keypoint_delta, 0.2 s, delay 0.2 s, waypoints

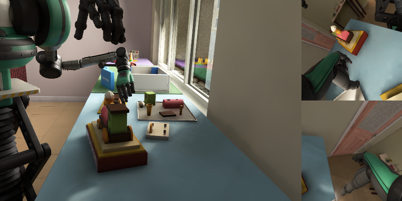R -101 4 460, 0 100 0, 78 0 -62, 96, tips 15 -12 123, 21 106 124, 4 106 125, -13 107 122, -28 104 102. L -100 288 994, 21 98 -2, 0 2 100, 42, tips 15 -7 124, 15 -86 126, 6 -44 74, -10 -40 66, -21 -39 59. Base. Camera 1198, 1 27 96, 100 -5 0

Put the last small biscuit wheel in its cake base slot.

R500500500501500500501500500 L560502426500500504500500495t499500500i500500500m500500499r500500500l501500499 B500500500
